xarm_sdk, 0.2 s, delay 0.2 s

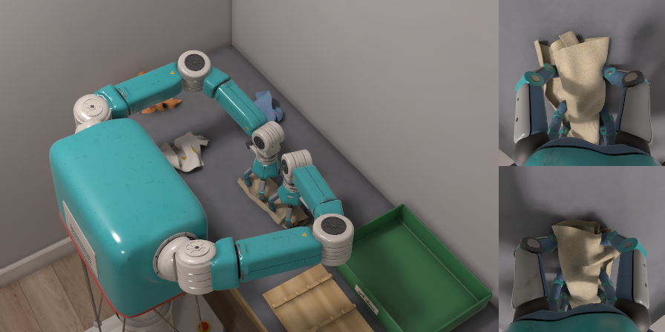R 454 -111 13, -2 1 -100, -71 70 2, 76, tips 0 -42 123, 40 0 123, 0 47 123, -42 0 123. L 447 9 13, -2 -1 -100, 71 71 -2, 72, tips 0 44 123, 44 0 123, 0 -41 124, -48 0 123. Base. Camera -270 -937 1484, 37 53 -76, 83 -55 2
right.set_servo_cartesian([453.6, -110.5, 12.6, 178.7, -0.5, -134.5])
right.set_gripper_position(510)
right.move_thumb(0.0, -42.4, 123.1)
right.move_index(40.4, 0.0, 122.8)
right.move_middle(0.0, 46.7, 122.7)
right.move_ring(-42.5, 0.0, 122.9)
left.set_servo_cartesian([446.7, 9.5, 12.7, -179.0, -0.4, 135.0])
left.set_gripper_position(483)
left.move_thumb(0.0, 44.3, 123.3)
left.move_index(44.2, 0.0, 123.4)
left.move_middle(0.0, -40.8, 123.5)
left.move_ring(-48.5, 0.0, 122.9)
base.move(0.0, 0.0, 0.0)

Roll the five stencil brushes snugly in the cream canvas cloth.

right.set_servo_cartesian([448.3, -110.9, 10.2, 178.3, -0.7, -134.5])
right.set_gripper_position(408)
right.move_thumb(0.0, -38.9, 123.2)
right.move_index(37.5, 0.0, 122.7)
right.move_middle(0.0, 45.1, 122.4)
right.move_ring(-38.5, 0.0, 123.0)
left.set_servo_cartesian([442.3, 9.3, 12.2, -178.4, -0.7, 135.0])
left.set_gripper_position(371)
left.move_thumb(0.0, 33.3, 122.1)
left.move_index(28.1, 0.0, 121.3)
left.move_middle(0.0, -25.4, 120.5)
left.move_ring(-31.6, 0.0, 121.6)
base.move(0.2, 0.0, 0.0)
